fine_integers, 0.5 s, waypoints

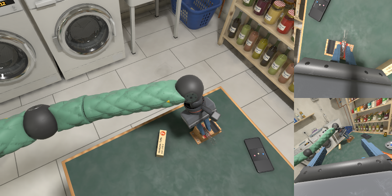R 766 -386 1058, 66 74 -17, 71 -68 -20, 110. L 1086 -24 809, 20 -42 -88, -96 8 -26, 16. Camera 729 -186 1521, 30 46 -83, 84 -55 0
76603,-38571,105779,-19026,-6272,-14652,11000,108637,-2356,80926,19248,-22075,6992,1626

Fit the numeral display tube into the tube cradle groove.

76624,-38571,105760,-19028,-6283,-14661,11000,108733,-2418,79986,19247,-22076,6996,1474
